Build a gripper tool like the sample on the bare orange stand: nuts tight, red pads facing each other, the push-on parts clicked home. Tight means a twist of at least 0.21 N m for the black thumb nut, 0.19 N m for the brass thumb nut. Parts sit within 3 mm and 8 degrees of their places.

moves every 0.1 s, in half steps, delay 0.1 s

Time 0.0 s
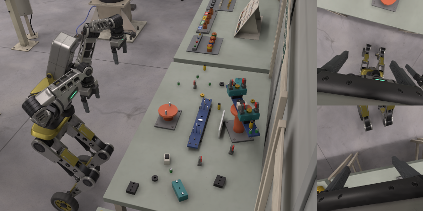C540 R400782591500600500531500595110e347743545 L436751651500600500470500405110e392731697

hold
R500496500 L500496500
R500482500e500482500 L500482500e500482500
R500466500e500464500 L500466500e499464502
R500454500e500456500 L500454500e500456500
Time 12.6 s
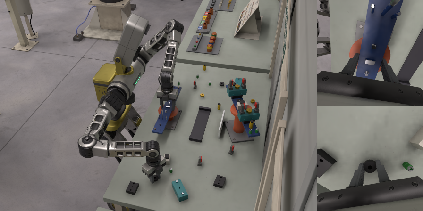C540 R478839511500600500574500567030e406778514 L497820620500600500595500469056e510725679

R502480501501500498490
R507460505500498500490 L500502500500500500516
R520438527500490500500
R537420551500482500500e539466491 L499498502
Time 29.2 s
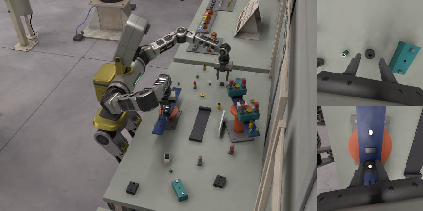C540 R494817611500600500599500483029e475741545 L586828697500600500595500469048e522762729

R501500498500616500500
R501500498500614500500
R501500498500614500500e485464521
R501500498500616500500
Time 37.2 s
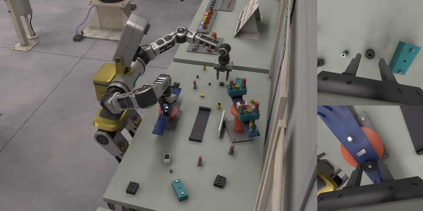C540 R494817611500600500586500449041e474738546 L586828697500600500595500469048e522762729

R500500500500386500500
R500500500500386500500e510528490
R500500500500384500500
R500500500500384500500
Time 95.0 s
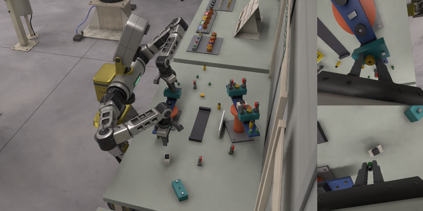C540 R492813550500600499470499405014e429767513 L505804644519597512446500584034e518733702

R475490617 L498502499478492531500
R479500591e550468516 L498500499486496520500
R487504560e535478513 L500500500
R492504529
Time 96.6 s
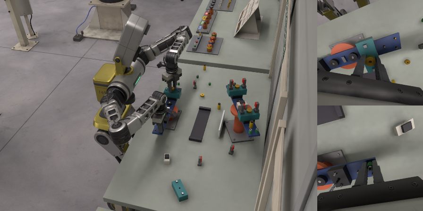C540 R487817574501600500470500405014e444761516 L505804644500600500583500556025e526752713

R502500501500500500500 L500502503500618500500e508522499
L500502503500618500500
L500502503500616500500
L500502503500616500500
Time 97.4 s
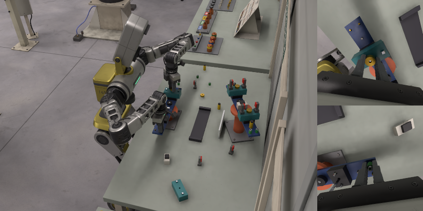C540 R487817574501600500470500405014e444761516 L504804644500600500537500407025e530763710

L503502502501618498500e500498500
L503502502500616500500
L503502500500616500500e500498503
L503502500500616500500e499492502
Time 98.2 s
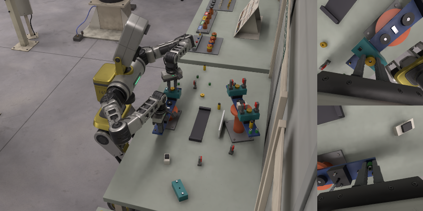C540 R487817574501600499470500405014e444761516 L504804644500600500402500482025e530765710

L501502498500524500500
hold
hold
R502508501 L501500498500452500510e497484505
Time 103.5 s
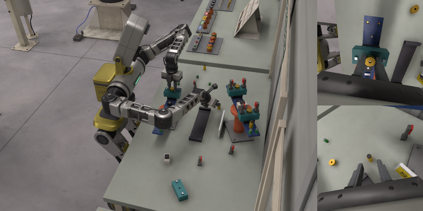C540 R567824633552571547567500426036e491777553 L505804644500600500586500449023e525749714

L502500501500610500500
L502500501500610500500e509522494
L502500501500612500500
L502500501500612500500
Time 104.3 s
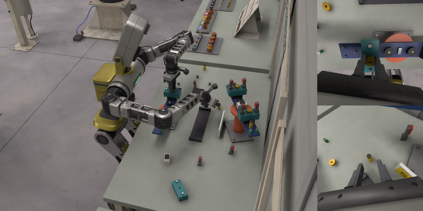C540 R567824633552571547567500426036e491777552 L505804644500600500438500421023e529759711

L502500501500612500500
L502500501500596500511
L502500501500514500500
L500500500500428500500e495480504
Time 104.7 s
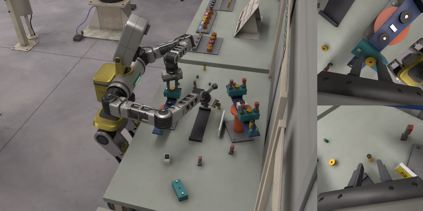C540 R567824633552571547567500426036e491777552 L505804644500600500402500480034e530765710

L498500499500392500500
L498500499500384500500
L500500500500384500500e491472509
L500500500500384500500
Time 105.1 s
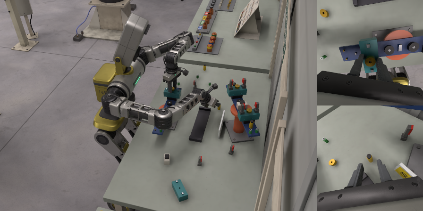C540 R567824633552571547567500426036e491777552 L505804644500600500447500415034e529760711

L499500502500384500500
L500498500500384500500e490474507
L500498500500384500500
L500500500500384500500
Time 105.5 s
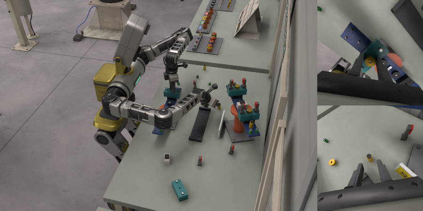C540 R567824633552571547567500426036e491777552 L505804644500600500532500405034e527754712

L500500500500384500500e490474507
L500500500498384499500
L500500500498384499500
L500500500500384500500e487472505
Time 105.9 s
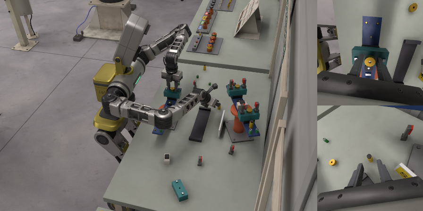C540 R567824633552571547567500426036e491777552 L505804644501600500594499465034e524749713

L500498500499384502500
L498498499500384500500e485470504
L500500500500386500500
L500500500500386500500e481468499
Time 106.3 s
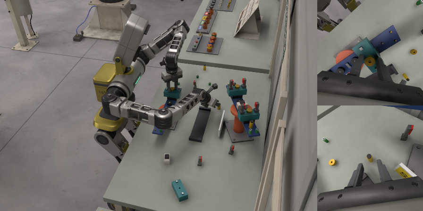C540 R567824633552571547567500426036e491777552 L505804644500600500586500551034e521743714

L500500500500384500500
L500500500500400500466
L500500500500482500500
L500500500500570500500
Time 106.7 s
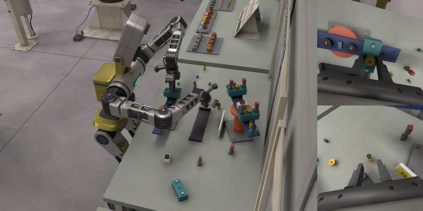C540 R567824633552571547567500426036e491777552 L505804644500600500536500593025e518737714

L502500501500610500500e516526502
L502500501500616500500
L502500501500616500500
L502500501500616500500e514526498
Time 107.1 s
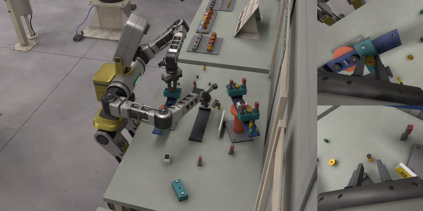C540 R567824633552571547567500426036e491777552 L505804644500600500590500544025e521742714

L502500501500616500500
L502500501500616500500
L502500501500616500500
L502500501500616500500e510522500
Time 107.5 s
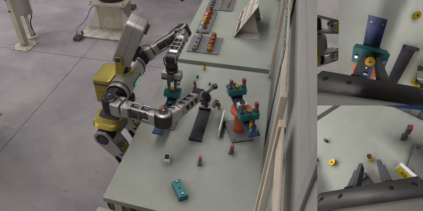C540 R567824633552571547567500426036e491777552 L504804644500600500591500459025e524748713

L502500501500616500500
L502500501500616500500
L502500501500616500500
L502500501500616500500e508522496
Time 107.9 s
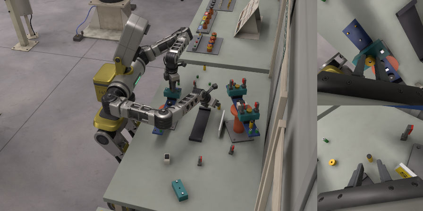C540 R567824633552571547567500426036e491777552 L505804644500600500525500403024e527754713

L500500500500616500500
L499500502500616500500
L499500502500616500500e507522493
L499500502500616500500
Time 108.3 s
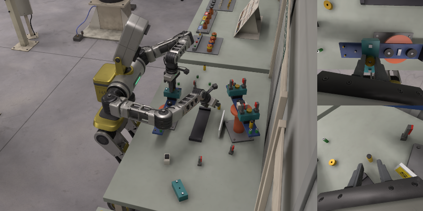C540 R567824633552571547567500426036e491777552 L505804644500600500441500419023e529760711

L500500503500616500500
L500500503500608500500e503516495
L500500503500568500500
hold
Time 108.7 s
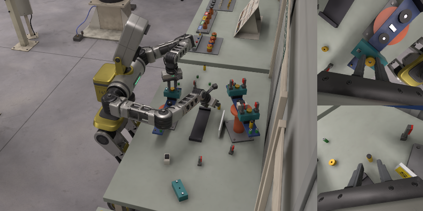C540 R567824633552571547567500426036e491777552 L505804644500600500401500487023e530764710

hold
L500500503500500500500
hold
L500500500
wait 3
L500500503500452500511
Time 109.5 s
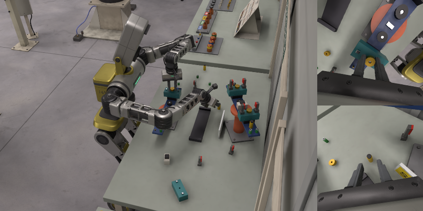C540 R567824633552571547567500426036e491777553 L505804644500600500400500492023e530765709

L500500503500406500500
L502500501500392500500e493476510
L500500500500392500500
L500500500500390500500
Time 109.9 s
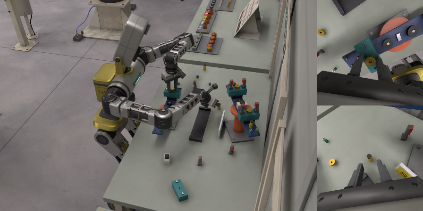C540 R567824633552571547567500426036e491777553 L505804644500600500420500440034e529761711

L500500500500390500500e491474509
L500498500500392500500
L500498500500392500500
L500500500497390500500
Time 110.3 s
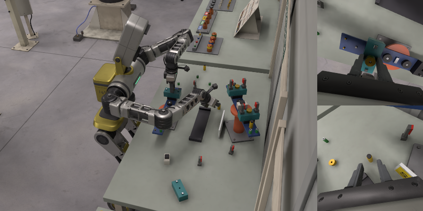C540 R567824633552571547567500426036e491777552 L505804644500600501501501400034e527755712

L500500500498390499500e490476507
L500500500500392500500
L500500500500392500500
L500500500500390500500e488472503
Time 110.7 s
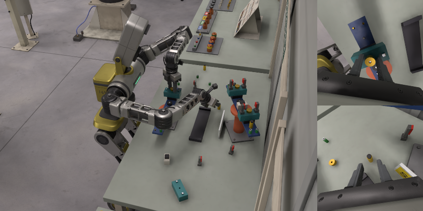C540 R567824633552571547567500426036e491777552 L505804644500600500567500426034e526751713

L500500500500390500500
L500498500500392500500
L500498500500392500500e485472504
L500500500500390500500
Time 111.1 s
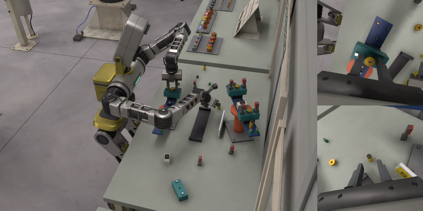C540 R567824633552571547567500426036e491777552 L505804644500600500600500500034e523746714

L500500500500390500500
L500500500500392500500e484472501
L500500500500408500466
L498500499500486500500
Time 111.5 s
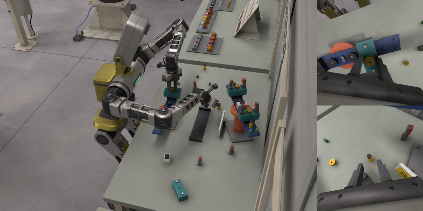C540 R567824633552571547567500426036e491777552 L505804644500600500567500575034e520740714

L500500500500572500500
L499500502500610500500e514526500
L500500503500616500500
L500500503500616500500
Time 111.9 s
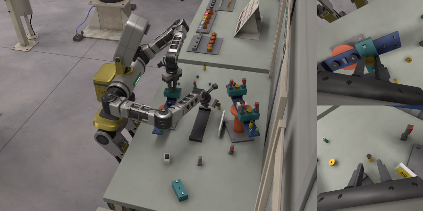C540 R567824633552571547567500426036e491777552 L505804644500600500586500551023e521742714

L500500503500616500500e513526499
L502500501500618500500
L502500501500618500500
L502500501500616500500e512526497
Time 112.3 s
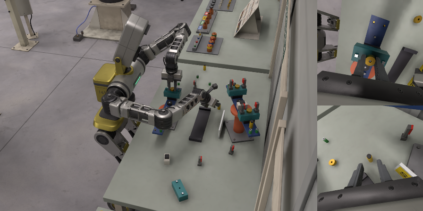C540 R567824633552571547567500426036e491777552 L504804644500600500594500465023e524748713

L502500501500616500500
L502500501500616500500
L502500501500616500500e510524497
L502500501500616500500
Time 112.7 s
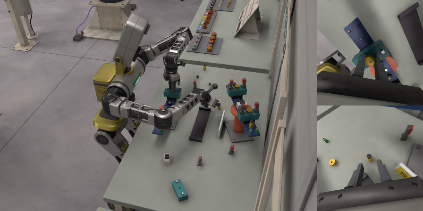C540 R567824633552571547567500426036e491777552 L504804644500600500521500402023e527755712

L502500501500616500500
L502500501500616500500e508524496
L503500500500616500500
L503500500500616500500e506520495
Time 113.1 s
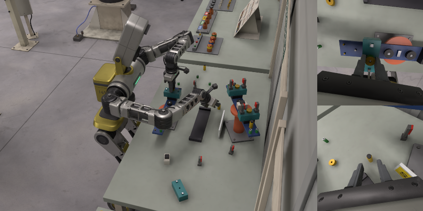C540 R567824633552571547567500426036e491777552 L504804644500600500438500422023e529761711

L503500500500614500500
L503500500500616500500
L503500500500600500511
L501500498500518500500e500498500
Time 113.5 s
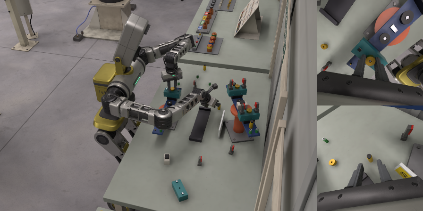C540 R567824633552571547567500426036e491777552 L505804644500600500400500497024e531766709

L500500500500430500500
L499500502500390500500
L499500502500384500500e493476510
L500500500500384500500
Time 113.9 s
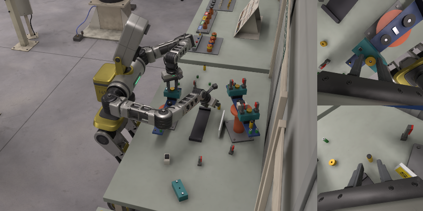C540 R567824633552571547567500426036e491777552 L505804644500600500408500460034e530763710

L500500500500384500500
L500500500500384500500e491474509
L500500500500384500500
L501498498498384499500
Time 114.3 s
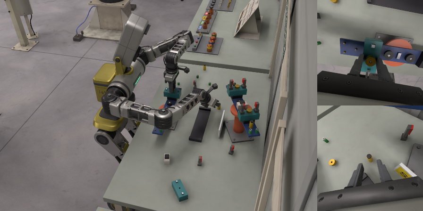C540 R567824633552571547567500426036e491777552 L505804644500600501473501404034e528758712

L500498500498384499500e490474507
L500500500500384500500
L498500499499384502500e488472506
L500500500499384502500
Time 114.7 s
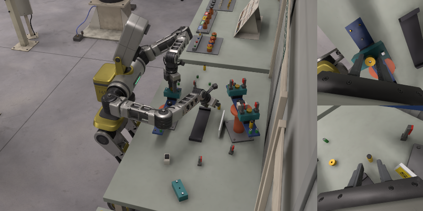C540 R567824633552571547567500426036e491777552 L505804644500600500558500419034e526752713

L500500500500384500500
L500500500500384500500e486472502
L500498500500386500500
L500498500500386500500
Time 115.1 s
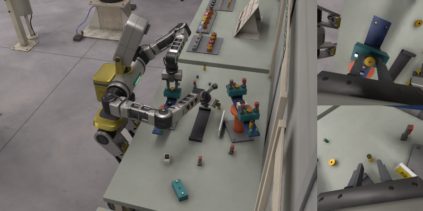C540 R567824633552571547567500426036e491777552 L505804644500600500600500494034e523746714

L500500500500384500500e483470500
L500500500500384500500
L500500500500392500500
L500500500500434500500
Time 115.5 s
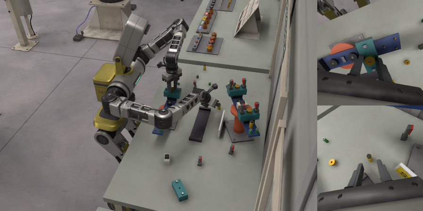C540 R567824633552571547567500426036e491777552 L505804644500600500568500573034e520740714

L500500500500478500500
hold
L500500500500500500500
hold
L500500500500508500466
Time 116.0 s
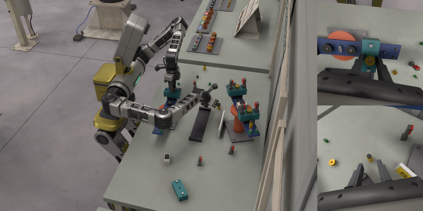C540 R567824633552571547567500426036e491777552 L505804644500600500543500590034e519738714

L500500500500548500500
L500500500500590500500e510518500
L499500502500608500500
L500500503501610498500
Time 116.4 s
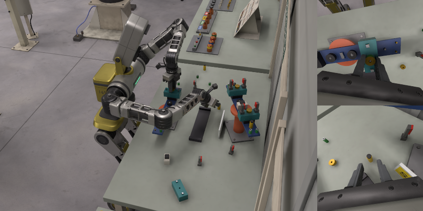C540 R567824633552571547567500426036e491777552 L505804644500600500572500569025e520741714

L500500503500610500500
L502500501500612500500e513524499
L502500501500612500500
L502500501500610500500
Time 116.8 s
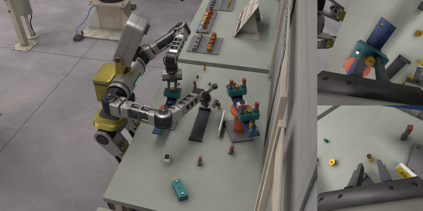C540 R567824633552571547567500426036e491777552 L505804644500600500600500492025e523747714

L502500501500610500500
L502500501500612500500e510522500
L502500501500612500500
L502500501500612500500
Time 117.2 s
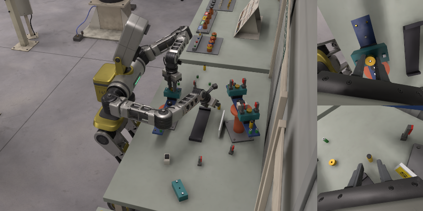C540 R567824633552571547567500426036e491777552 L504804644500600500551500414025e527754713

L502500501500612500500e508522496
L502500501500610500500
L502500501498610499500
L502500501498612499500e507522497
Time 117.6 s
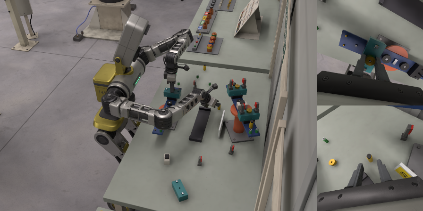C540 R567824633552571547567500426036e491777552 L504804644500600500479500402025e528758712

L503500500500612500500
L503500500500610500500
L503500500500610500500e506520495
L503500500500596500510
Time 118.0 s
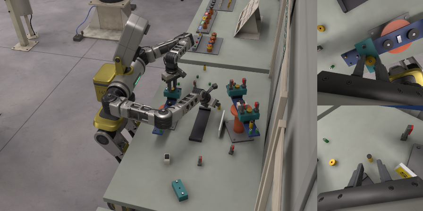C540 R567824633552571547567500426036e491777552 L504804644500600500413500451025e530763710

L503500500500518500509
L500500500500434500500
L497500500500398500500e493474510
L497500500500390500500
